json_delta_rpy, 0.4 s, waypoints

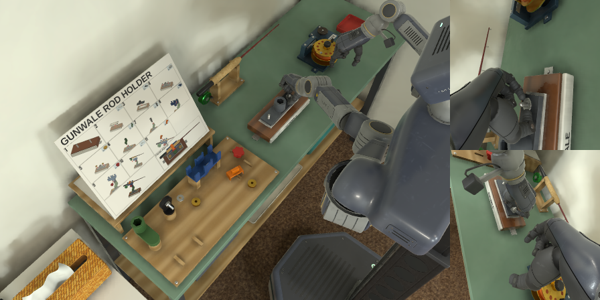R 403 -420 147, 0 0 -100, 71 70 0, 42, tips 15 8 125, 15 86 126, 6 43 75, -10 40 66, -21 39 60. L 511 -255 35, 31 21 -93, -64 77 -4, 9, tips 17 -29 107, 18 -62 108, 7 -44 68, -10 -42 60, -21 -40 54. Base. Camera 22 683 1252, 35 -42 -83, -77 -64 0

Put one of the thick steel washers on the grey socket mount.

{"right": {"position": {"x": 0.0, "y": -0.1, "z": -0.1}, "thumb": {"thumb_x": 0.0, "thumb_y": 0.1, "thumb_z": 0.0}, "index": {"index_x": 0.0, "index_y": 0.2, "index_z": 0.0}, "middle": {"middle_x": 0.0, "middle_y": 0.0, "middle_z": 0.1}, "ring": {"ring_x": 0.1, "ring_y": 0.1, "ring_z": 0.2}, "little": {"little_x": 0.3, "little_y": 0.0, "little_z": -0.2}}, "left": {"position": {"x": 0.0, "y": 0.1, "z": -0.1}, "grip": 0.17, "thumb": {"thumb_x": 0.0, "thumb_y": 5.2, "thumb_z": 0.2}, "index": {"index_x": -0.5, "index_y": -6.0, "index_z": 0.1}, "middle": {"middle_x": 0.0, "middle_y": 0.5, "middle_z": 1.6}, "ring": {"ring_x": -0.1, "ring_y": -0.1, "ring_z": 0.9}, "little": {"little_x": 0.3, "little_y": 0.0, "little_z": 1.1}}, "base": {"forward": -0.1, "left": 0.0, "turn_left": 0.0}}
